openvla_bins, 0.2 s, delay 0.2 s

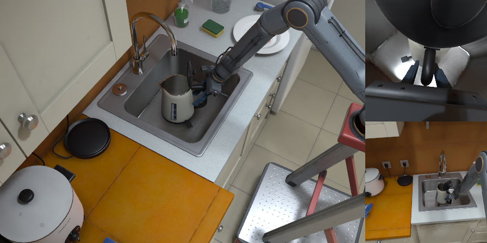R 59 -106 1698, -51 48 72, 1 -83 56, 48. Camera 2189, 1 -56 -83

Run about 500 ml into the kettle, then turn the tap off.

142 114 108 128 128 128 95
